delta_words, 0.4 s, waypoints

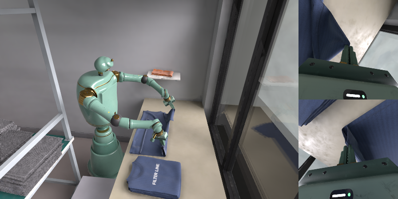R 118 974 1083, 31 95 8, -86 24 45, 2. L 251 923 1569, 49 86 15, 85 -51 12, 2. Base. Camera 1877, 0 47 88, 100 -1 0

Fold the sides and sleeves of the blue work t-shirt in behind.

R right 0 open 1 L right 19 down 21 near 2 cw 1 tipright 5 close 1 B500500500
